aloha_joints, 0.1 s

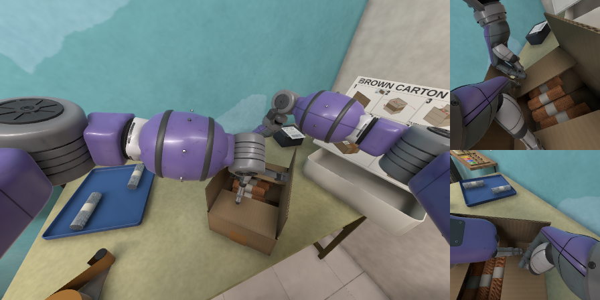R joints 105 46 -78 78 101 -77 1, 538 -184 123, -47 8 -88, 74 58 -34, 0, tips 9 50 120, 20 42 121, 7 44 66, -10 42 59. L joints 120 4 -103 100 56 -77 81, 474 -118 105, 3 15 -99, -94 35 2, 85, tips 20 19 121, 24 -128 112, 6 -34 78, -9 -31 73. Torso joints 442. Base. Camera 167 -16 480, 78 -15 -60, -19 -98 0
[2.098, 0.065, -1.804, 1.753, 0.970, -1.346, 1.417, 0.88, 0.020, 0.019, 0.121, 0.024, -0.128, 0.112, 0.006, -0.034, 0.078, -0.009, -0.031, 0.073, 1.836, 0.799, -1.365, 1.355, 1.771, -1.349, 0.024, 0.00, 0.009, 0.050, 0.120, 0.020, 0.042, 0.121, 0.007, 0.044, 0.066, -0.010, 0.042, 0.059, 0.442, 0.000, 0.000, 0.000]

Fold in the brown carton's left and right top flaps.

[2.091, 0.059, -1.810, 1.748, 0.965, -1.345, 1.425, 0.86, 0.025, 0.017, 0.122, 0.025, -0.128, 0.112, 0.006, -0.034, 0.078, -0.009, -0.032, 0.073, 1.881, 0.866, -1.313, 1.427, 1.838, -1.379, -0.093, 0.00, 0.012, 0.044, 0.122, 0.020, 0.049, 0.124, 0.007, 0.044, 0.067, -0.010, 0.042, 0.059, 0.443, 0.000, 0.000, 0.000]
